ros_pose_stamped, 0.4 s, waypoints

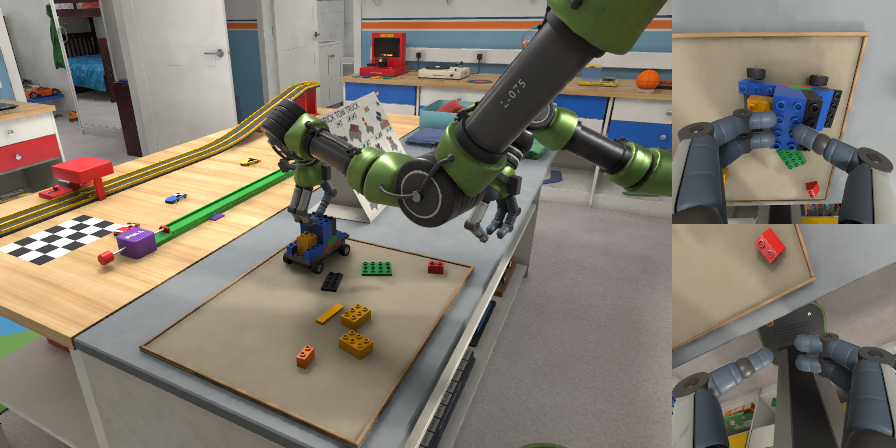R 302 2 119, 0 0 -100, -14 -99 0, 21, tips 0 -19 130, 12 18 131, -12 18 131. L 646 119 101, 1 -1 -100, 10 -99 1, 15, tips 0 17 128, 12 -15 130, -12 -16 130. Base. Camera -46 802 533, 62 -67 -41, -74 -67 -3
right_pose: {position: {x: 0.3024, y: 0.0016, z: 0.1186}, orientation: {x: 0.997, y: -0.071, z: 0.000, w: 0.002}}
right_gripper: {position: 0.0206}
right_thumb: {thumb_x: 0.0000, thumb_y: -0.0193, thumb_z: 0.1295}
right_index: {index_x: 0.0115, index_y: 0.0184, index_z: 0.1305}
right_middle: {middle_x: -0.0115, middle_y: 0.0184, middle_z: 0.1305}
left_pose: {position: {x: 0.6456, y: 0.1191, z: 0.1015}, orientation: {x: 0.999, y: 0.050, z: 0.006, w: 0.003}}
left_gripper: {position: 0.0150}
left_thumb: {thumb_x: 0.0000, thumb_y: 0.0165, thumb_z: 0.1281}
left_index: {index_x: 0.0115, index_y: -0.0155, index_z: 0.1302}
left_middle: {middle_x: -0.0115, middle_y: -0.0157, middle_z: 0.1299}
base: {forward: 0.0000, left: 0.0000, turn_left: 0.000}

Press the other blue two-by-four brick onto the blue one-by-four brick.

right_pose: {position: {x: 0.3027, y: 0.0015, z: 0.1183}, orientation: {x: 0.997, y: -0.071, z: 0.000, w: 0.002}}
right_gripper: {position: 0.0209}
right_thumb: {thumb_x: 0.0000, thumb_y: -0.0195, thumb_z: 0.1296}
right_index: {index_x: 0.0115, index_y: 0.0190, index_z: 0.1310}
right_middle: {middle_x: -0.0115, middle_y: 0.0181, middle_z: 0.1310}
left_pose: {position: {x: 0.6433, y: 0.1240, z: 0.1175}, orientation: {x: 0.998, y: 0.055, z: 0.005, w: 0.003}}
left_gripper: {position: 0.0275}
left_thumb: {thumb_x: 0.0000, thumb_y: 0.0239, thumb_z: 0.1277}
left_index: {index_x: 0.0115, index_y: -0.0238, index_z: 0.1298}
left_middle: {middle_x: -0.0115, middle_y: -0.0233, middle_z: 0.1299}
base: {forward: 0.0000, left: -0.0001, turn_left: 0.000}
